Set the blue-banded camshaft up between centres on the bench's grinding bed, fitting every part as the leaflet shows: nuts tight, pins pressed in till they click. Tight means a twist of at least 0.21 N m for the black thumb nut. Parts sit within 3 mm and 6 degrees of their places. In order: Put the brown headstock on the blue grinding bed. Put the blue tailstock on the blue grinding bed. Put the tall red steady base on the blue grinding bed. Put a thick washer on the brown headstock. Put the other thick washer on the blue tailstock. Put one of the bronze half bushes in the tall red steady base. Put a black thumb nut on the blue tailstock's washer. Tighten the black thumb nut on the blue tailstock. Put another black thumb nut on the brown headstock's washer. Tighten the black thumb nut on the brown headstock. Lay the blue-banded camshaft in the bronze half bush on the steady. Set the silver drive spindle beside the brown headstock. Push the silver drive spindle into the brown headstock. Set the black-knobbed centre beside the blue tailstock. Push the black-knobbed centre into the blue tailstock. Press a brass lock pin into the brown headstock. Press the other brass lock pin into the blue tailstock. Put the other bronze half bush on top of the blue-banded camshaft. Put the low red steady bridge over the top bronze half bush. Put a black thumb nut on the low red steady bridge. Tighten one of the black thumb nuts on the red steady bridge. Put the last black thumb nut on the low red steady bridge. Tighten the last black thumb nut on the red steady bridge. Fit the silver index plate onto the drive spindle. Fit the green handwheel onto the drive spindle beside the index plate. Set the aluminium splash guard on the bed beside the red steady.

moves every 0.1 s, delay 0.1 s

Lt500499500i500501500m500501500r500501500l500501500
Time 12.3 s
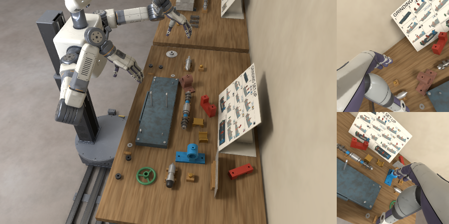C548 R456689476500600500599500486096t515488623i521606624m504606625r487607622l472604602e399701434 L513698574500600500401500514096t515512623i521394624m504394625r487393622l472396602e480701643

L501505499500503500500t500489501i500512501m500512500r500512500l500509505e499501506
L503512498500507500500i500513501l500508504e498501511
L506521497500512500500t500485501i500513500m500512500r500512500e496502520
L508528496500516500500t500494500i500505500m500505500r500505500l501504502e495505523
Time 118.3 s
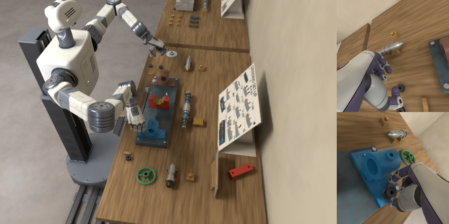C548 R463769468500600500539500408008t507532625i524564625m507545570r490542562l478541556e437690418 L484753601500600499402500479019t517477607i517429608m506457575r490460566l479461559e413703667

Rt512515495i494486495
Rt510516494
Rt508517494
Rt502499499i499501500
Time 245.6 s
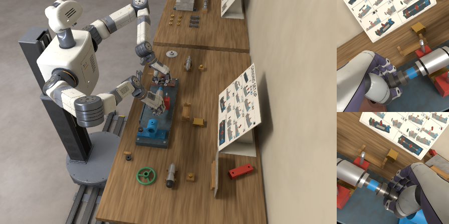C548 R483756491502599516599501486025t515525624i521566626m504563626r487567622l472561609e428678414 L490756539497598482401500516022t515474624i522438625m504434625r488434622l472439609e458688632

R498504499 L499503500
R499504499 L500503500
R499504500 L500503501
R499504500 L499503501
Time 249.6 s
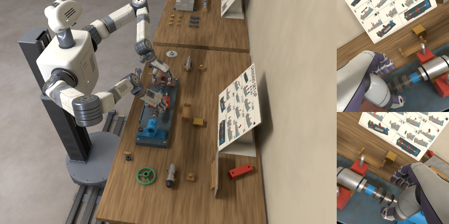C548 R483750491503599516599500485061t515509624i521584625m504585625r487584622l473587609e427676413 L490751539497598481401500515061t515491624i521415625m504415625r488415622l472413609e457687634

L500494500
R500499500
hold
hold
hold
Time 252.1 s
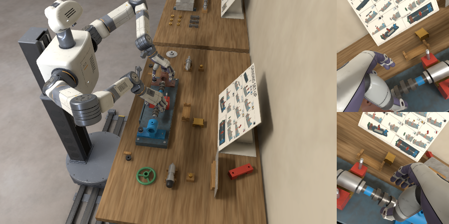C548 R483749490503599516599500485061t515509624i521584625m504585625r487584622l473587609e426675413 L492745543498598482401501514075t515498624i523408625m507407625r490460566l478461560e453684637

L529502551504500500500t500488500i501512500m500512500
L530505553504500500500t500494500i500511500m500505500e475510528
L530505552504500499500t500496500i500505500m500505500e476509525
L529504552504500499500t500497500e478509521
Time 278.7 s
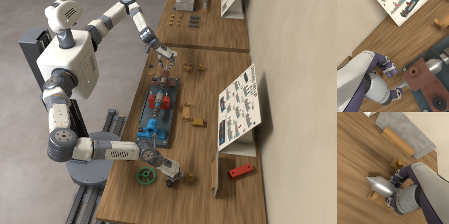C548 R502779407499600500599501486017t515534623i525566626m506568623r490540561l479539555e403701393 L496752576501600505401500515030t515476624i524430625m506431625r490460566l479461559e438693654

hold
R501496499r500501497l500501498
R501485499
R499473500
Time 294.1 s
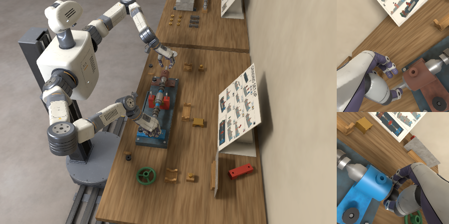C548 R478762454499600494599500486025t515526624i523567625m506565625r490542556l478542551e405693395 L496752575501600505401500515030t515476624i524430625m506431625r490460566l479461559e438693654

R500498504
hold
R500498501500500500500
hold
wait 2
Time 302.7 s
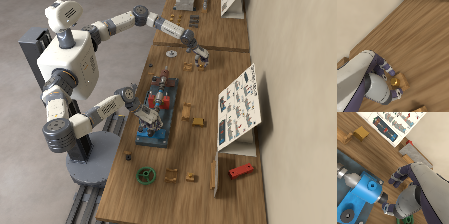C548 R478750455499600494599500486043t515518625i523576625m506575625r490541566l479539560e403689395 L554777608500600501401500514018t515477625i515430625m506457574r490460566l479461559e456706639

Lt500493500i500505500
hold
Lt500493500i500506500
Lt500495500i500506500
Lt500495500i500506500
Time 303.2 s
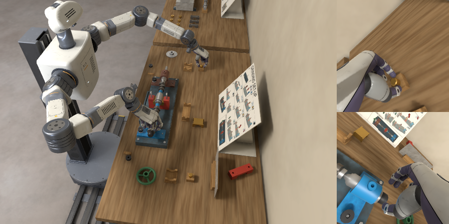C548 R478750455499600494599500486043t515518625i523576625m506575625r490541566l479539560e403689395 L554777608500600501401500514008t515469625i515436626m506457574r490460566l479461559e456706639

Lt500494500i501506500
Lt501496499i501505499
Lt501489496i502512496m500500498r500499498l500500499
Lt502482493i503518493m500500497r500500497l500500497
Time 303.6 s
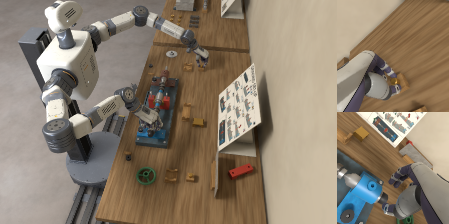C548 R478750455499600494599500486043t515518625i523576625m506575625r490541566l479539560e403689395 L554777608500600501401500514004t515467625i516439626m506457574r490460566l479461559e456706639

Lt502479492i503519492m500500497
Lt502478492i503520492m500500497r500500497l501500497
Lm500500497r500500497
Lm500500497l501499498
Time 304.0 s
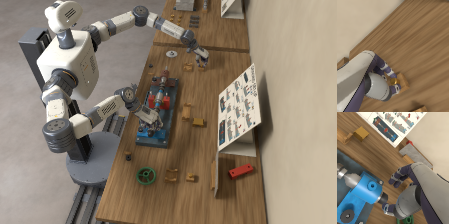C548 R478750455499600494599500486043t515518625i523576625m506575625r490541566l479539560e403689395 L554777608500600501401500514003t515466624i516440625m506456570r490460562l479461556e456706639

Lm500500497r500499497l500500498
hold
L500498500m500500497r500499497l500500498
L500492500
L500483500m500500497r500499498l500499498
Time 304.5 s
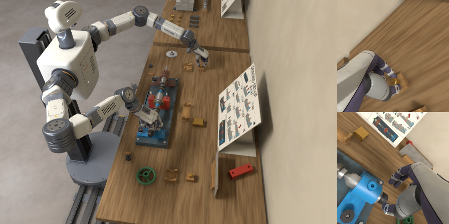C548 R478750455499600494599500486043t515518625i523576625m506575625r490541566l479539560e403689395 L554776608500600501401500514003t515466624i516440625m506456566r490459558l479460553e456705639

L500477500
L498475498500501500500
L487474491499505500500m500499498r500499499l500499499
L474475482499509500500
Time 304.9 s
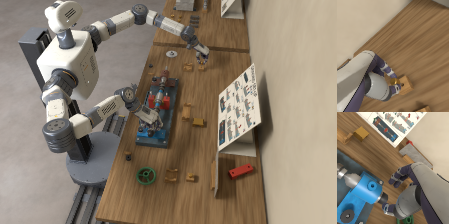C548 R478750455499600494599500486043t515518625i523576625m506575625r490541566l479539560e403689395 L554768608500600501401500515003t515466624i516440625m506456564r490458557l478459551e454702641

L462476473500514500500e479487520
L456478468500516500500e479489519
L453480466500517500500e480490517
L454482467500517501500
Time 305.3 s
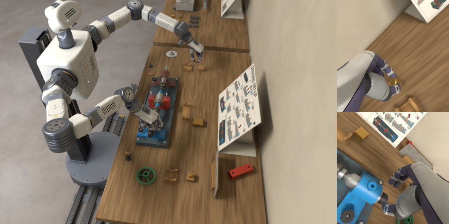C548 R478750455499600494599500486043t515518625i523576625m506575625r490541566l479539560e403689395 L539759597501600500406501533004t515466624i516440625m506455562r490458556l478458551e445698649

L453481466500518501500
L454481466500517501500
L454481466499517500500
L454482466499517500500
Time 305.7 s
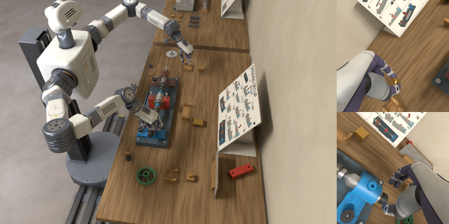C548 R478750455499600494599500486043t515518625i523576625m506575625r490541566l479539560e403689395 L521751584501600501415501553004t515466624i516440625m506455562r490458556l478458551e439696653

L453481466499518500500
L454481467500517501500e494493503
L456482468500517501500e497492501
L460486471500515501500e499494500
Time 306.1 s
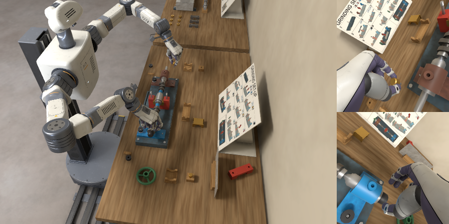C548 R478750455499600494599500486043t515518625i523576625m506575625r490541566l479539560e403689395 L503744571502600500430501571004t515466624i516440625m506455562r490458556l478458551e436695655

L471497478499511500500e501497498
L484509488499506501500e501503500
L495511496e501503500
hold
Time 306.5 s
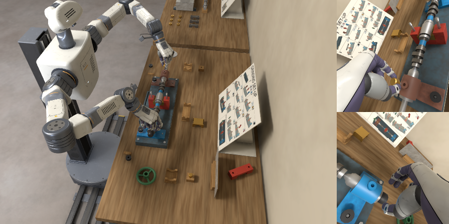C548 R478750455499600494599500486043t515518625i523576625m506575625r490541566l479539560e403689395 L493744564501600499440501580004t515466624i516440625m506455562r490458556l478458551e437695655

L500501500500500500500
hold
hold
hold
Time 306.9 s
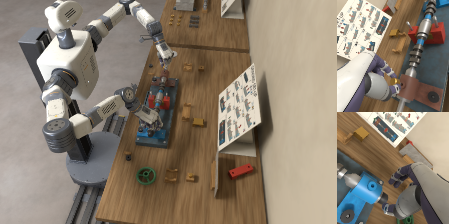C548 R478750455499600494599500486043t515518625i523576625m506575625r490541566l479539560e403689395 L493744564501600499440501580004t515466624i516440625m506455562r490458556l478458551e437695655

L501501500500500499500
L500502500501500499500
L499503500501500499500
L499504500t504479493r500499499
L500504500
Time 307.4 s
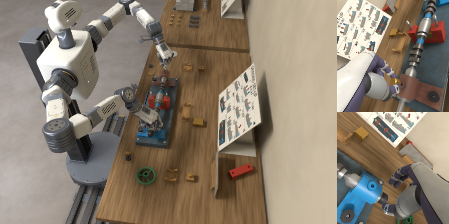C548 R478750455499600494599500486043t515518625i523576625m506575625r490541566l479539560e403689395 L493745564502600500440501580004t515466624i516440625m506455562r490458556l478458551e437695655

L501505500
L500505500
L500505500
L500505500
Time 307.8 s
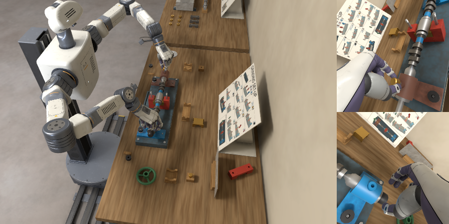C548 R478750455499600494599500486043t515518625i523576625m506575625r490541566l479539560e403689395 L493747564502600500440501580004t516466625i516440625m506455562r490457555l478458551e437695655

L500505500
hold
hold
hold
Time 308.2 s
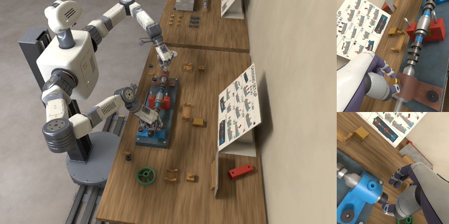C548 R478750455499600494599500486043t515518625i523576625m506575625r490541566l479539560e403689395 L493748564502600500440501580004t516466625i516440625m506455562r490457555l478458551e437696655

hold
L501502500t503469486i506529486m500500501r499500501
L501504500t505462480i508536480
L501505500499500501500t505461479i508537479
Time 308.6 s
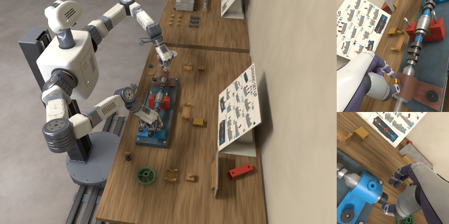C548 R478750455499600494599500486043t515518625i523576625m506575625r490541566l479539560e403689395 L493748564502600500440501580003t516466624i516440625m506455563r490457556l478458551e437696655

L501506500
L501507500499500502500r500500499
L501508500
L501509500499500502500
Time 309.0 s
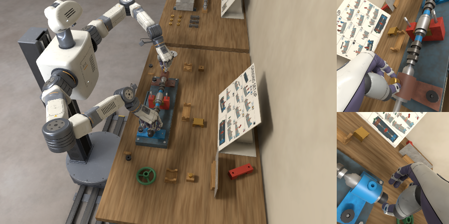C548 R478750455499600494599500486043t515518625i523576625m506575625r490541566l479539560e403689395 L493749564501600499440502580002t516465624i516440625m506455563r490457556l478458551e437696655

L502510501
L502509501
L501507500500500501500
hold
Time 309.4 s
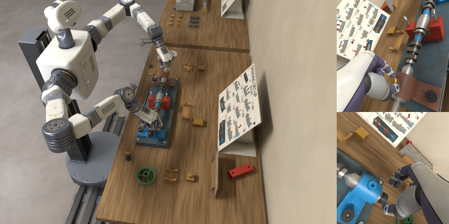C548 R478749455500600494599500486043t515518625i523576625m506575625r490541566l479539560e403689395 L493751564500600498440502580002t516465624i516440625m506455563r490457556l478458551e437697655

hold
hold
L501501500500500500500
hold
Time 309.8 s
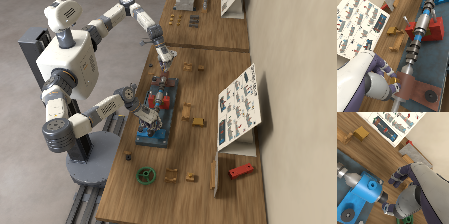C548 R478750455499600494599500486043t515518625i523576625m506575625r490541566l479539560e403689395 L493750564500600498440502580002t516465624i516440625m506455563r490457556l478458551e437697655

hold
hold
hold
L501500500
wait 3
L500500500
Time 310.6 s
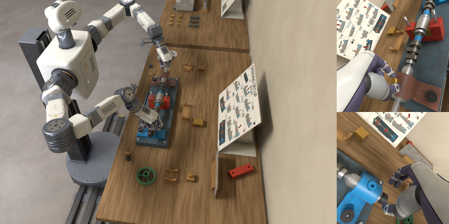C548 R478750455499600494599500486043t515518625i523576625m506575625r490541566l479539560e403689395 L493750564500600498440502580002t516465624i516440625m506455563r490457556l478458551e437697655

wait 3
Lt503467485i507533483
Lt501486495i503515495
Lt500501500i500499500
Lt500502500i499497500
Lt500504500i499496500
Lt500510500i500491500m500500502r500501504l500501503
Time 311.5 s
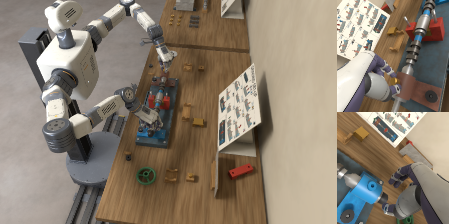C548 R478750455499600494599500486043t515518625i523576625m506575625r490541566l479539560e403689395 L493750564500600498440502580007t516468624i515436626m506455563r490457556l478458551e437697655

Lm500503505
Lt500506500i500496500m500501507r500502507l501502506
Lt499501500m500500506r500500504l501501503
Lm500499506r500499503
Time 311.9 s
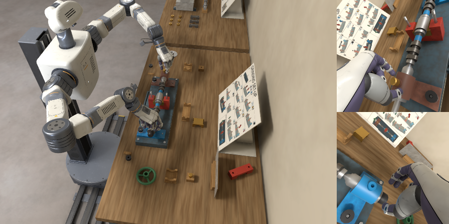C548 R478750455499600494599500486043t515518625i523576625m506575625r490541566l479539560e403689395 L493750564500600498440502580018t516476624i515430626m507457570r490459562l478461556e437697655

Li500501500m500500502r500500502l500500502
Lm500500502
Lm500500502
L501494500500500501500r500501501l501500502
L501487500
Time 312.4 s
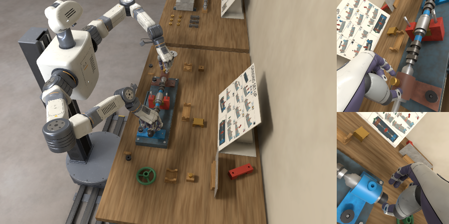C548 R478750455499600494599500486043t515518625i523576625m506575625r490541566l479539560e403689395 L493750564500600498440502580017t515476624i515430626m507457574r490459564l478461558e437697655

L501481500r500501501
L500480500r500500501
L500485500r500500501
hold
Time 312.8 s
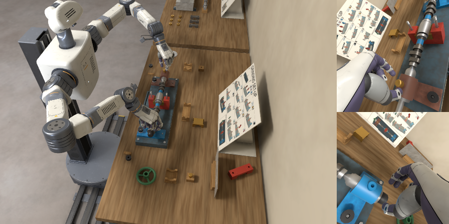C548 R478750455499600494599500486043t515518625i523576625m506575625r490541566l479539560e403689395 L493743564499600497440502580017t515476624i515430626m507457574r490460566l479461559e437695655

L500499500
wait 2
Ri500501501
Rt500495501i499507502m499492496
Rt500485501i497517501m499478483
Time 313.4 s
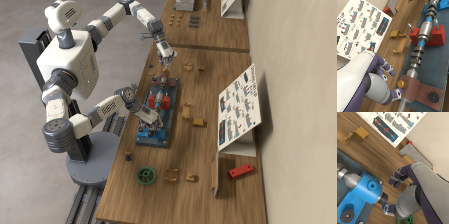C548 R478750455499600494599500486043t515518625i523576626m506575625r490541566l479539560e403689395 L493742564499600498440501580017t515476624i515430626m507457574r490460566l479461559e437695655

Rt500476500i495522500m499470462
Rt500476497i494521497m500479461
Rt500484497i494513497m501490472
Ri497506498m501499487
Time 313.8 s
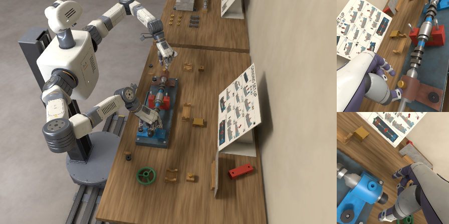C548 R478750455499600494599500486065t515493624i517601626m505545585r490541566l479539560e403689395 L493742564499600498440501580017t515476624i515430626m507457574r490460566l479461559e437695655

Rm501499492
Rm500500495
hold
R503501497t500515502i499491502
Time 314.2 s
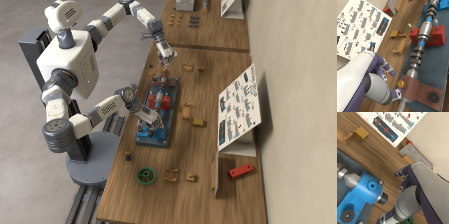C548 R478750455499600494599500486072t515488623i515606624m506543575r490541566l479539560e403689395 L493742564499600498440501580017t515476624i515430626m507457574r490460566l479461559e437695655

R510503489501501500500t500517502i499488502
R519506480501503500500t500515501i500484501
R527508471501505500500t500510500i500489500
R533510465501505499500t500510500i500490500
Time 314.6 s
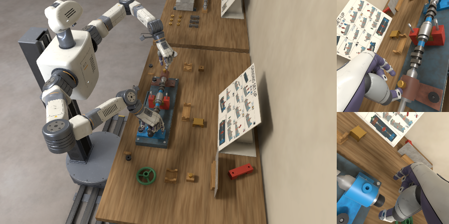C548 R483751450499600495599500484047t515505625i515590626m506543574r490541566l479539560e403691395 L493742564499600498440501580017t515476624i515430626m507457574r490460566l479461559e437695655

R537511461501506499500t500513500i500488500
R538511460501506499500t500511500i500489500
R538511460501506499500t500509500i500489500e513502505
R538511460501506499500t500507500i500494500e515502506
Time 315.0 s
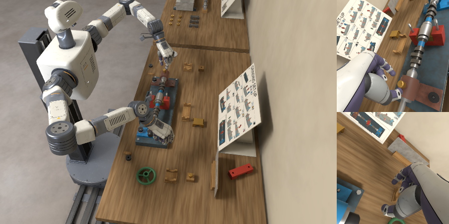C548 R497755435499600497597500476027t515518625i515577626m506543574r490541566l479539560e406693396 L493742564499600498440501580017t515476624i515430626m507457574r490460566l479461559e437695655

R538511460501506499500t500502500i500494500e517503507
R538511460501506499500t500500499e518503508
R538511460501506499500t501508498i501489498m500500499r500500499l500500499
R537512461501506499500t500502500i500499500m500500501r500499500l500499500
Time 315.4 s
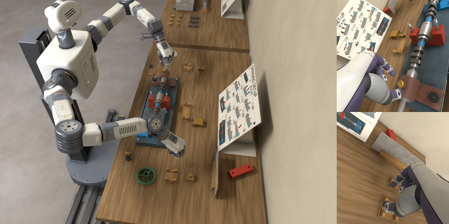C548 R512760419499600499595500468020t515522624i515571626m506543574r490541566l479539560e414694399 L493742564499600498440501580017t515476624i515430626m507457574r490460566l479461559e437695655

R534513464501506499500m500500501l500499500
R528515471500505499500r500500501l501500500
R517517483l500501500
R507517493t500499500
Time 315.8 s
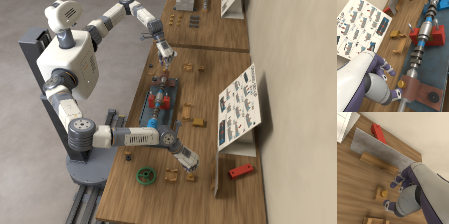C548 R524765406500600500592500462018t515524625i515570626m506543575r490540566l479539560e422698403 L493742564499600498440501580017t515476624i515430626m507457574r490460566l479461559e437695655

hold
hold
hold
hold
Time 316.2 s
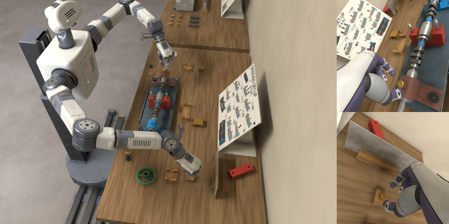C548 R525769406500600500592500461018t515523625i515570626m506543575r490540566l478539560e423699403 L493742564499600498440501580017t515476624i515430626m507457574r490460566l479461559e437695655

R500509500
R500518500
R500522500
R500518500
